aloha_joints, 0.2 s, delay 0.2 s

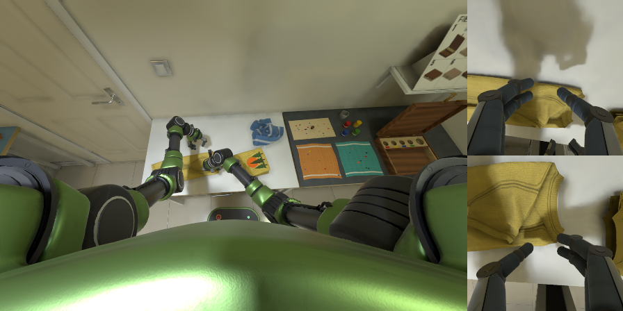R joints -41 6 77 36 -61 103, 408 126 850, 14 3 -99, 22 -97 0, 36, tips 0 -27 145, 12 26 147, -12 26 147. L joints 9 20 59 41 -84 90, 563 228 855, -10 -2 -99, 23 -97 0, 36, tips 0 27 145, 12 -26 146, -12 -26 146. Torso joints 778. Base. Head 0 66. Camera 93 1 1760, 40 0 -91, 0 -100 0
[0.165, 0.351, 1.029, 0.709, -1.459, 1.567, 0.29, 0.000, 0.027, 0.145, 0.012, -0.026, 0.146, -0.012, -0.026, 0.146, -0.717, 0.106, 1.342, 0.629, -1.060, 1.805, 0.29, 0.000, -0.027, 0.145, 0.012, 0.026, 0.147, -0.012, 0.026, 0.147, 0.778, 0.000, 0.000, 0.000, -0.001, 1.152]

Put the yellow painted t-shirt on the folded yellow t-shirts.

[0.165, 0.351, 1.030, 0.709, -1.459, 1.567, 0.29, 0.000, 0.028, 0.145, 0.012, -0.026, 0.146, -0.012, -0.027, 0.146, -0.760, 0.173, 1.257, 0.623, -1.019, 1.831, 0.29, 0.000, -0.027, 0.145, 0.012, 0.027, 0.147, -0.012, 0.027, 0.147, 0.778, -0.003, -0.022, 0.000, -0.001, 1.152]
